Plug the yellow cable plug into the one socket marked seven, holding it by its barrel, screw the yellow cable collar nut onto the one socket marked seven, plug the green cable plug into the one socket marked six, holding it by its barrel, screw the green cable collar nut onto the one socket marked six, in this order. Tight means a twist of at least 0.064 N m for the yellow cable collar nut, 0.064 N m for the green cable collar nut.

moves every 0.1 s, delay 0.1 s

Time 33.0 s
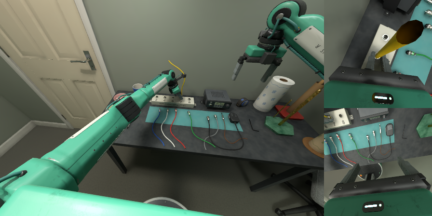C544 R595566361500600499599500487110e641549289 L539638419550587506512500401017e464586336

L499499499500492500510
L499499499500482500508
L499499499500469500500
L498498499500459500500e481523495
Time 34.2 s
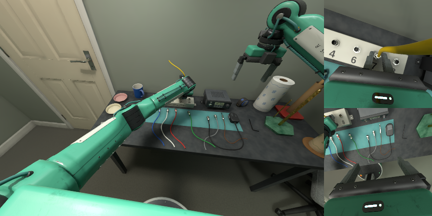C544 R595566361500600499599500487110e640549289 L538638420495587550599500511025e468594332

L498500497500478500500
L498499497500491500500
hold
L498498499
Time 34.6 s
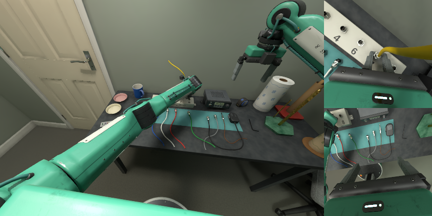C544 R595566361500600499599500487110e640549289 L538638420481587546593500538025e481587329

hold
L499498498500501500490
L498499498500508500500
L498499499500517500500
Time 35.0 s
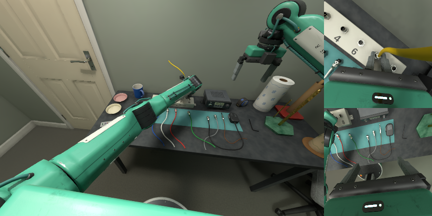C544 R595566361500600499599500487110e640549289 L538638420482587547593500536017e481587329

L499499499500530500497
L500499499500541500496e455517508
L500499499500548500500
L500499499500549500500
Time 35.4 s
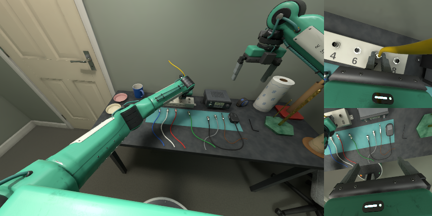C544 R595566361500600499599500487110e640549289 L538638420506587549599500489017e466594332

L501499498501549500500
L501499498501549500500
L501499498501548501500
L500499498501547501500
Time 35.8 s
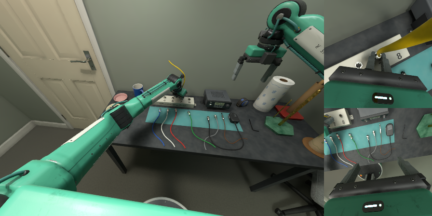C544 R596566361500600499599500487110e641549289 L539638419540587530560499420017e454595335

L500499498501542500500
L500499498501536500500
L500499498501524500500
hold
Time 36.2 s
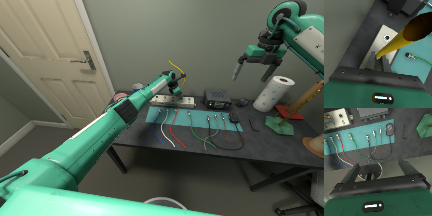C544 R596566361500600499599500487110e641549289 L539638419550587506513499401017e464586336

hold
hold
L499499499501492500510
L500499499501482500508
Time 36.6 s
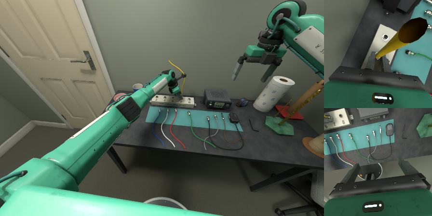C544 R595566361500600499599500487110e641549289 L539638419549587506513499401017e464586336

L499500499500469500500
L497499500500459500500e482524494
L497498500500454500500
L499498500500452499500
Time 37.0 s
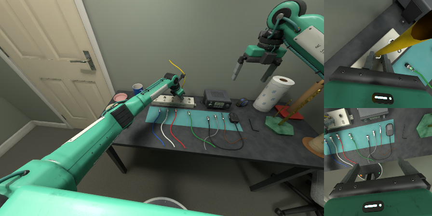C544 R595566361500600499599500487110e641549289 L539638420537587532565500424025e455597334

L499499499501451499500
L498499499500451500500
L498499499500450500500
L498499499500452500500e545479496
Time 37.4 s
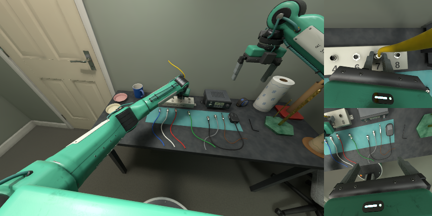C544 R595566361500600499599500487110e641549289 L538638420512587548597500476025e460598332

L497499499500457500500
L496497500500463500500
L498499498500477500500
L498498497
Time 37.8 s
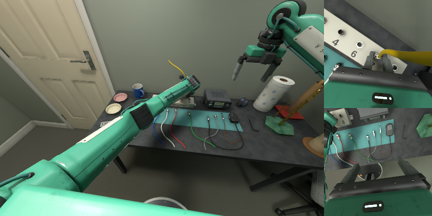C544 R595566361500600499599500487110e640549289 L538638420483587547594500534025e478589330

hold
hold
hold
hold
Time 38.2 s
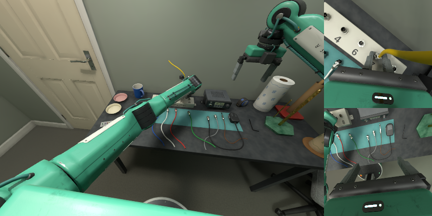C544 R595566361500600499599500487110e640549289 L538638420481587546593500537025e481587329

L500499498500508500490
L500499499500517500500
L499499500500531499500
L500499499500542499500e455518509
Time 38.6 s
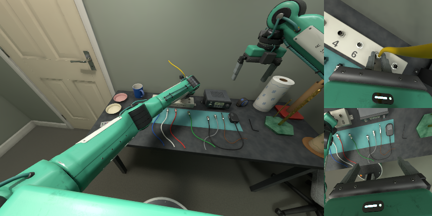C544 R595566361500600500599500487110e640549290 L538638420493587549599500513017e472593331

L500499499501548500500
L500499498501550501497
L500499498500549501500
L500499498500549500500
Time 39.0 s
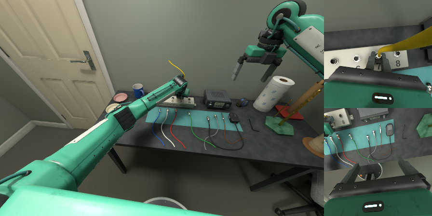C544 R595566361500600499599500487110e641549289 L539638420524587544588500452017e458597333

L500499498500548500500
L500499498501547501500
L500499498501542501500
L500499499501535500500
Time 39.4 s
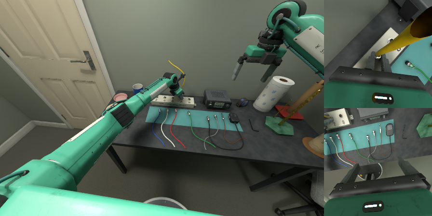C544 R596566361500600500599500487110e641549289 L539638419547587515530500405017e458591335

L500499498501521500500
L500499499501508500500
L499499499
hold
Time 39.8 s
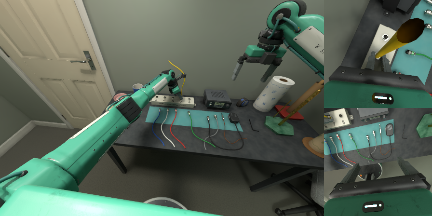C544 R595566361500600499599500487110e641549289 L539638419550587505511500401017e465586336

L499499499501498500508
L499499499501492500500
L499499499500483500500
L498499499500471500500
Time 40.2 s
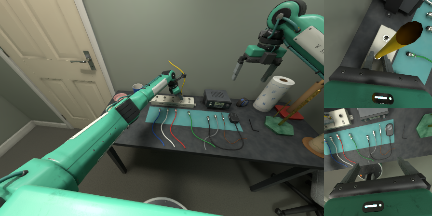C544 R595566361500600499599500487110e640549289 L539638419548587511523500403025e460590335

L498499499500460500500e484525494
L499499499500454499500
L499498499500452499500
L499498499500451499500
